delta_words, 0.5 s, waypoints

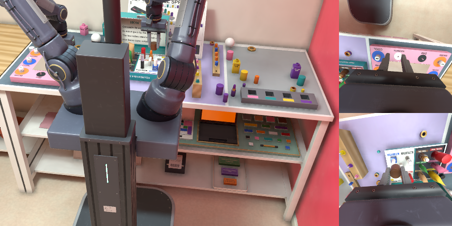R -37 787 1550, 1 100 0, -99 1 12, 28. L -430 822 1429, 0 100 0, -100 0 8, 32. Base. Camera 1749, 3 61 80, 100 -5 0

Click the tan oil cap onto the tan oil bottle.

R left 120 down 40 away 16 ccw 2 tipleft 1 close 28 L right 0 B500500500
